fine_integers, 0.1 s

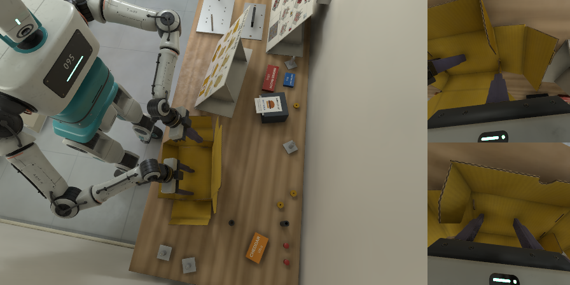R 551 -177 799, 39 13 -91, -30 95 0, 86. L 537 -4 869, 48 2 -88, -24 96 -11, 0. Base. Camera 738 -308 1815, -14 31 -94, 95 31 -4
55103,-17693,79878,-4187,26858,901,8587,53662,-438,86896,-3623,26169,-685,0,0,0,0

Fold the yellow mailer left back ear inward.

54967,-17812,82581,-4034,27148,907,4578,54201,-41,85992,-3669,26165,-555,24,3,0,-1
